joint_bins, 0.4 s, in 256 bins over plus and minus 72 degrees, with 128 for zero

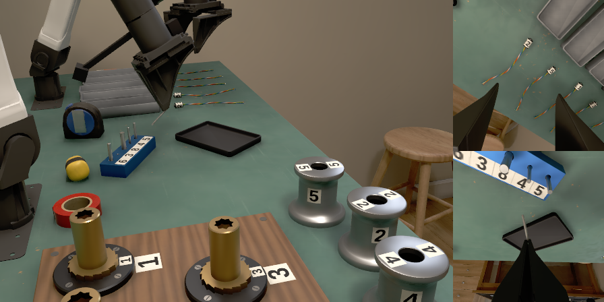R joints 41 -3 116 50 108 28, 301 -133 88, 43 -4 -90, -15 98 -12, 2. L joints 22 27 68 84 90 51, 389 133 134, 2 0 -100, -50 87 -1, 75. Camera 227 -897 329, 22 89 -40, 97 -25 -3

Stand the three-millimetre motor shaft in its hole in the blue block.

141 101 153 121 149 152 0 128 128 128 128 128 128 255
